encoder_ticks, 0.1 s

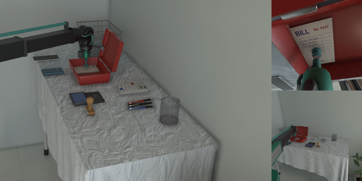R joints -73 88 273 270 0 -88 29, 349 978 23, 0 0 -100, 70 -72 0, 40. Torso joints 524. Camera 1355 -732 815, -35 84 -43, 92 40 4
1217,3050,273,270,2045,1047,2378,40,524

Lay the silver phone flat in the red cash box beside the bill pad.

1215,3073,273,269,2045,1023,2379,40,524
